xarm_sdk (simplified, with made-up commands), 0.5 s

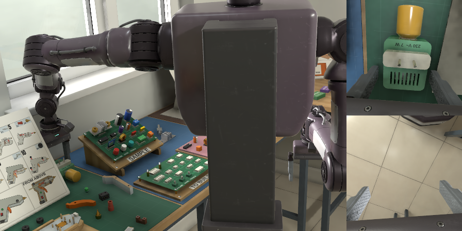R 401 -188 732, 0 0 -100, 0 100 0, 110. L 347 646 789, 0 0 -100, -88 47 0, 80. Base. Camera -984 -41 1478, 92 19 -36, 18 -98 -6
right.set_servo_cartesian([400.8, -188.4, 732.1, -179.9, -0.1, -180.0])
right.set_gripper_position(850)
left.set_servo_cartesian([346.7, 645.8, 788.6, 179.9, -0.1, -117.9])
left.set_gripper_position(618)
base.move(0.0, 0.0, 0.0)

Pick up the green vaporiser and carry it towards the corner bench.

right.set_servo_cartesian([400.7, -188.6, 732.0, -180.0, -0.1, -180.0])
left.set_servo_cartesian([346.7, 646.1, 761.8, 180.0, 0.1, -117.9])
